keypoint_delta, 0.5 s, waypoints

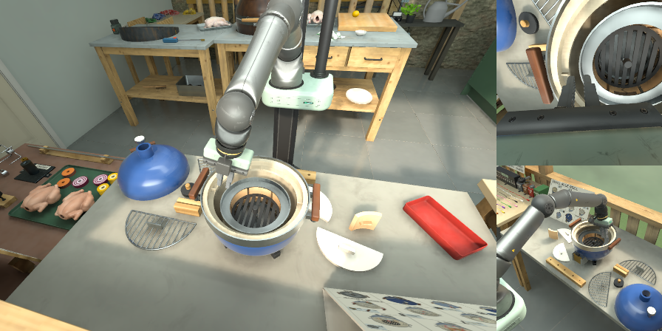R -84 446 419, -22 97 6, 94 23 -24, 13. Base. Camera 644, -3 68 73, 100 4 0

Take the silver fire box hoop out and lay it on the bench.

R485557504513505495514501495 B500500500
